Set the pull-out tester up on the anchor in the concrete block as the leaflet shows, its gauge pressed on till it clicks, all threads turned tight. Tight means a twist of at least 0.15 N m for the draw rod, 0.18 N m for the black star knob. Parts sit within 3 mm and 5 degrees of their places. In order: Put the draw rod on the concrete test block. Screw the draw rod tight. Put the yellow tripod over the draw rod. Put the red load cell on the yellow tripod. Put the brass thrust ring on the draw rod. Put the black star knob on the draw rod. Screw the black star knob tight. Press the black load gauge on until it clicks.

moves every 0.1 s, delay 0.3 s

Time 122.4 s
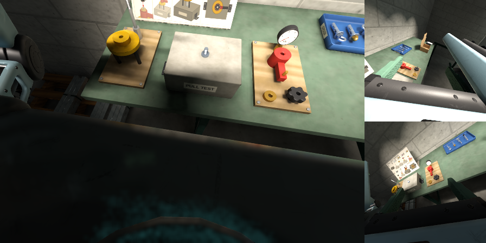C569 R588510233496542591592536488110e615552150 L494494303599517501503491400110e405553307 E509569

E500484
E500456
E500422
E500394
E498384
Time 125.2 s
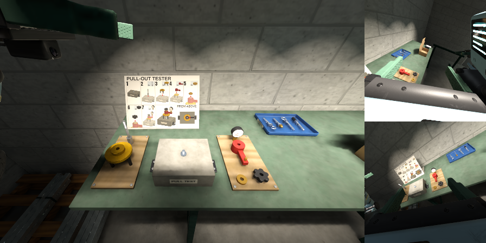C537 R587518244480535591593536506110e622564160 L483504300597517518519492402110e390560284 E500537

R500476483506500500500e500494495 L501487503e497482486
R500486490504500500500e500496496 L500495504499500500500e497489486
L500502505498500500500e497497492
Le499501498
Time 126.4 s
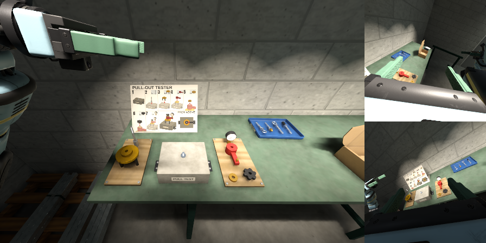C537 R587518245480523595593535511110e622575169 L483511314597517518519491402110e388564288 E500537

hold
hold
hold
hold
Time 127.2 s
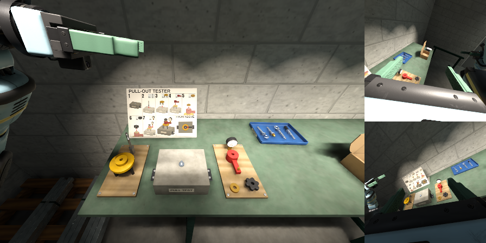C537 R587518245480522595593535511110e622575169 L483510313597517518519491402110e388564288 E500537

hold
hold
E500503
E500519
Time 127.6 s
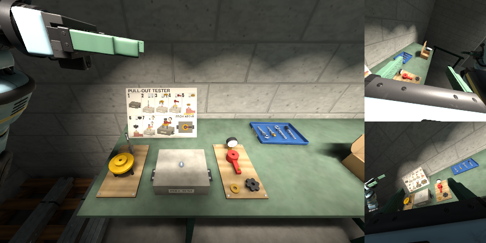C537 R587518245480523595593535511110e622575169 L483510313597517518519491402110e388564287 E500537

E500544
E500562
E500561
hold
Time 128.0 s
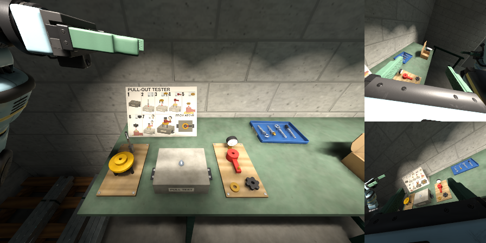C538 R587517245480523595593535511110e622574168 L483510314597517518519490402110e388563287 E500538

hold
hold
hold
hold
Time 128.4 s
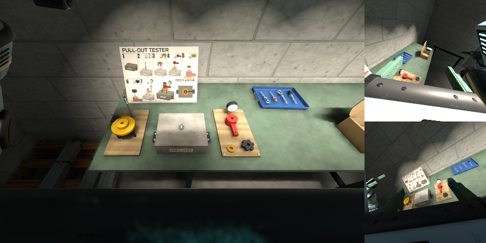C552 R587512247480523595593535511110e622569171 L483505316597517517519490402110e388558290 E500552

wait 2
L498512506494499503460
L496526513488497507460
L493542522481494511460
L490554528475492515460
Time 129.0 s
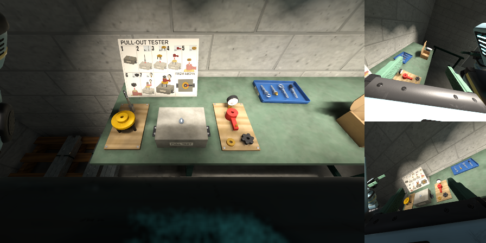C553 R587512247481523595593535511110e622569171 L483505317597518517519490402110e388558290 E500553

L487558530472490517500
L483557529473488517500
L480556528474486517500
L477555528475484518500
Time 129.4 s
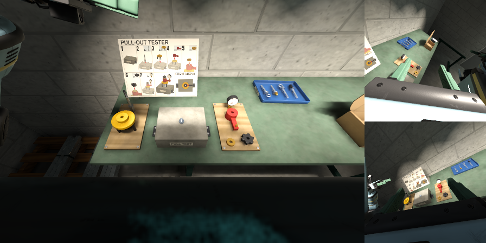C553 R587512247480523595593535511110e622569171 L480522325591537517530468410070e386558288 E500553

L473554529476481519500
L471552529477479519500
L469548528479478519500
L467546528481476520500
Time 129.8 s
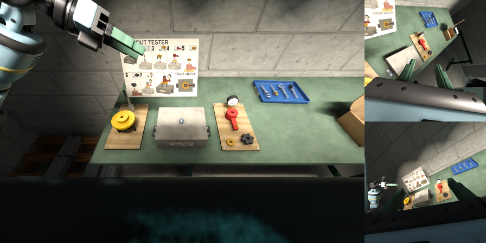C553 R587512247481523595593535511110e622569171 L471547338574565514558447437050e385557288 E500553

L464542528484475521500
L462540527486474521500
L462535527488473521500
L461532527490473521500
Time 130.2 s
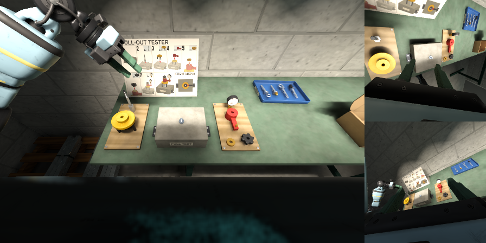C553 R587512247481523595593535511110e622569171 L457569350548587509587454479050e388554291 E500553

L466525523493476519500
L473521518496481516500
L485516511499489509500
L495512504500496503500
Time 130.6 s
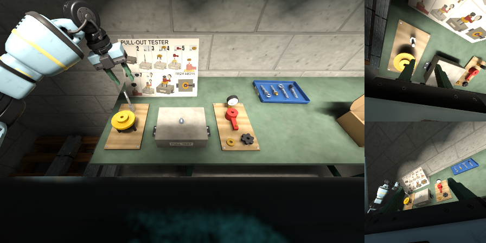C553 R587512247481523595593535511110e622569171 L438587363512599502595488528050e397550297 E500553

L500506501
hold
hold
hold
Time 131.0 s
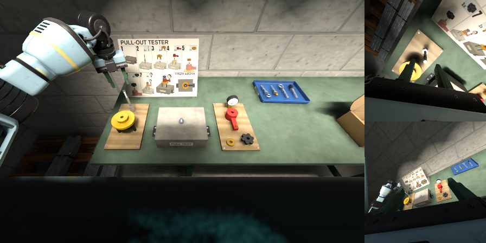C553 R587512247481523595593535511110e622569171 L432593367500600500591500542050e399551299 E500553

hold
L500506500500501500480
L501512499
L501521498
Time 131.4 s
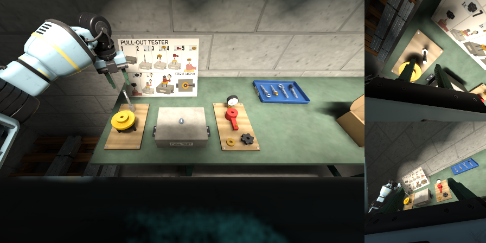C553 R587512247480523595593535511110e622569171 L432593367500600500591500542050e400551299 E500553

L501526499500501500500
L501528499
L501525500
L500521500
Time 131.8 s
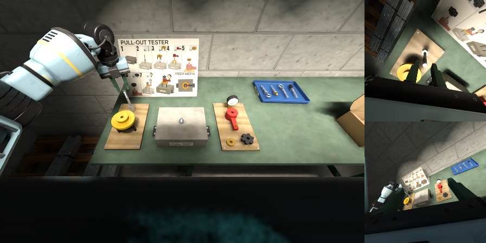C553 R587512247480523595593535511110e622569171 L433600367500600500591500541030e399554298 E500553

L500517500
L500512499
L500506500
L500502500
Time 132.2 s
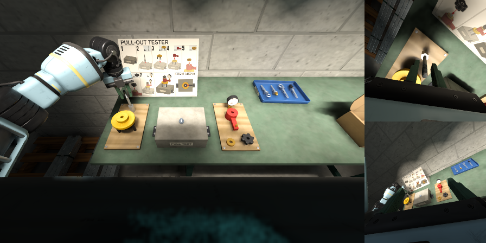C553 R587512247480523595593535511110e622569171 L433611366500600500592500540030e399559297 E500553

L500501500
L500500500500500501470
hold
hold
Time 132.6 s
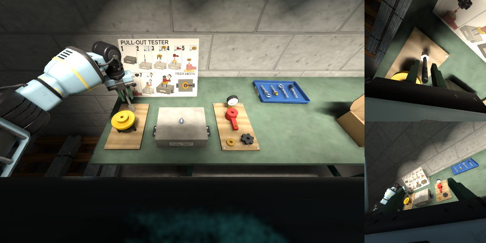C553 R587512247480523595593535511110e622569171 L433613366500600500592500540030e399560297 E500553

L500500500
hold
hold
L500491500
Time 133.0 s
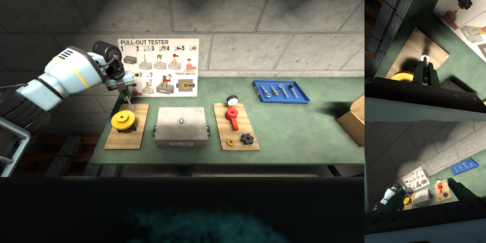C553 R587512247480523595593535511110e622569171 L433613366499600500592501540012e400560297 E500553

L500480500
L500467500500500499500
L501461499
L506464497500497500500
L514473494500494500500
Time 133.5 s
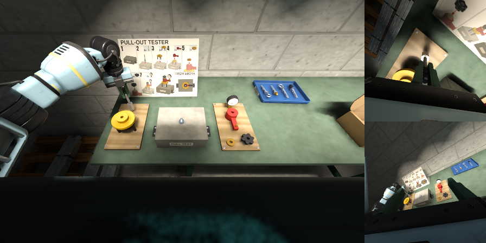C553 R587512247481523595593535511110e622569171 L433607366499600500592501540012e399558297 E500553

L526483489500488500500
L537489483500482500500
L547491478500477500500e511496506
L554490475500474500500e515490507
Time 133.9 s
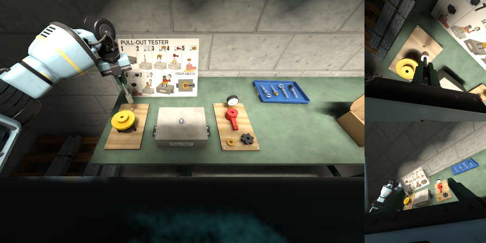C553 R587512247480523595593535511110e622569171 L437593364500600500588500547012e400552298 E500553

L555489475499473500500e518485508
L554490475499473499500e521487509
L550491476500475499500e522486509
L547491478500476500500e524486508
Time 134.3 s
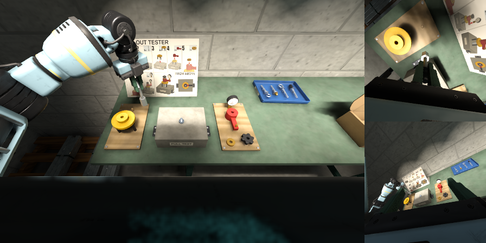C553 R587512248481522595593535511110e622569171 L459590355499600500566501575012e404550301 E500553

L546493478500476500500
L547496478500477500500
L543499480500479500500
L538502483499481499500
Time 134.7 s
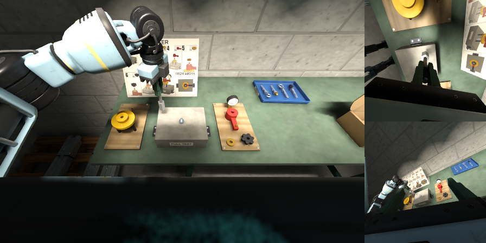C553 R587512247481523595593535511110e622569171 L480586344499600500533501594012e414544305 E500553

L524506489499488499500
L511508495500494500500
L503506499
L500503500
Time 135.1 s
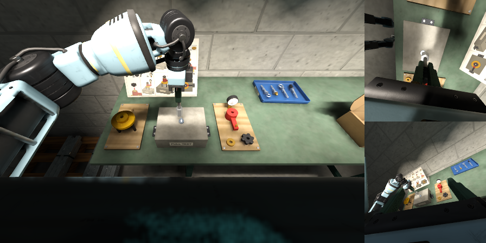C553 R587512247481523595593535511110e622569171 L499586336500600499503501600012e428544307 E500553

hold
hold
hold
hold
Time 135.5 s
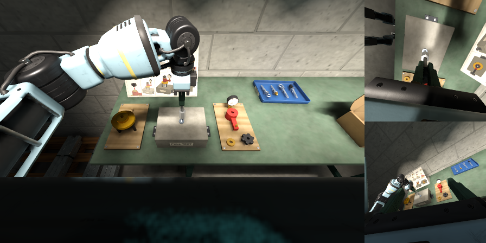C553 R587512247481523595593535511110e622569171 L499588335499600499501501600012e429545307 E500553

hold
L499500499500499500500
L499501498500498500500
L498503498500497500500
L498504498500496500500
L499505499
L500506500
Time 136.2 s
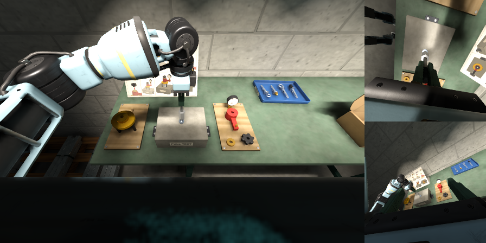C553 R587512247480523595593535511110e622569171 L499589335499600499499501600012e428545307 E500553

L500506500
L500504500
L500502500
L500500499500504500500
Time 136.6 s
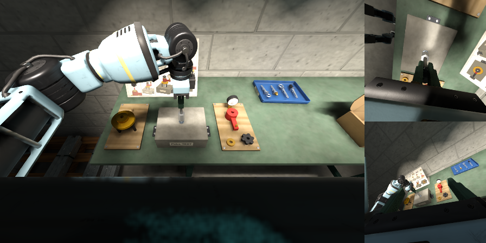C553 R587512247480523595593535511110e622569171 L499592335499600499496501600012e428547307 E500553

L500500499500523500500
L500500499500543500500
L500500499500553500500
L500500499500555500500
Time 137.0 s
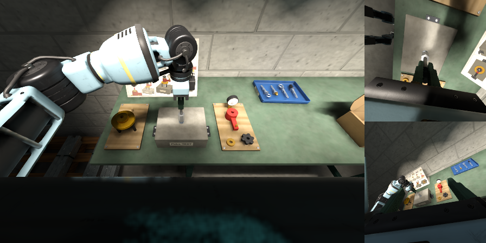C553 R587512247480523595593535511110e622569171 L499593335499600499511501599012e428547307 E500553

L499500499500555500500
L499500498500555500500
L499500498500555500500
L499500498500555500500
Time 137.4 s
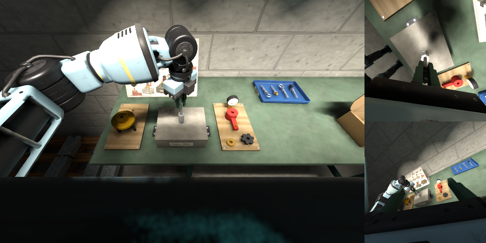C553 R587512247480523595593535511110e622569171 L499593335499600500573501569012e428547307 E500553

L499500498500555500500
L498500498500554500500
L498500498500555500500
L498500498500555500500
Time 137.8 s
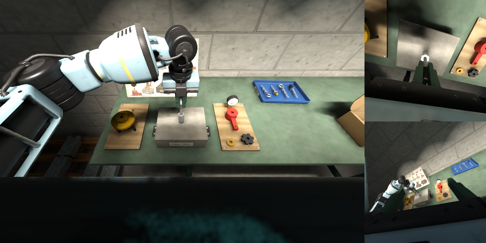C553 R587512247480523595593535511110e622569171 L499593335500600500600500492012e427546307 E500553

L498500498500555500500
L497500498500555501500
L497499498500555501500
L497499499500555501500
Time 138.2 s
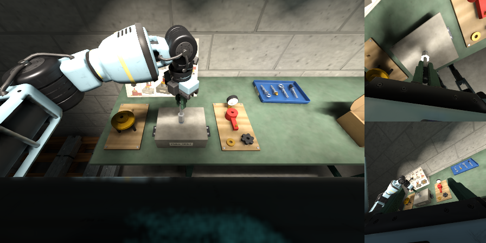C553 R587512247480523595593535511110e622569171 L499593335500600500554500416012e427546307 E500553

L497499499500554501500
L497499499500555501500
L497499500501556501500
L497499500501555501500
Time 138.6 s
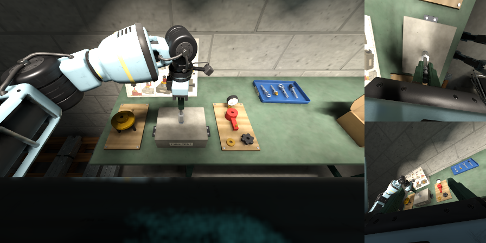C553 R587512247480523595593535511110e622569171 L499593335500600499485499401012e427546307 E500553

L497499500501554500500
L497499500501555500500
L498499500501555500500
L498499501501554500500
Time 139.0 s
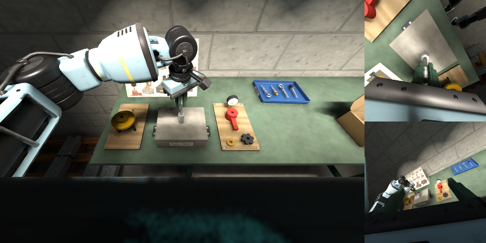C553 R587512247480523595593535511110e622569171 L499593335500600499416499445012e427545307 E500553

L498499501501555500500
L498499501501555500500
L499499501501554500500
L499499500501551500500
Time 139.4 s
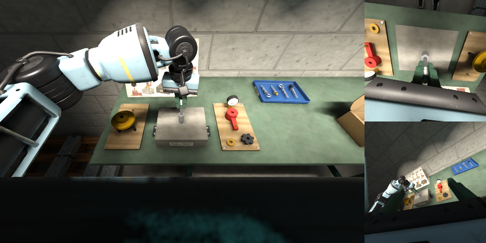C553 R587512247480523595593535511110e622569171 L499593335500600499403500525012e427545307 E500553

L499499500501532500500
hold
hold
hold
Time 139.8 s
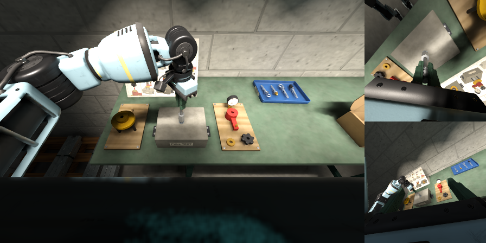C553 R587512247480523595593535511110e622569171 L499593335499600499447500585012e427545307 E500553

L499499500501500500510
hold
hold
hold
L501500500500487500500
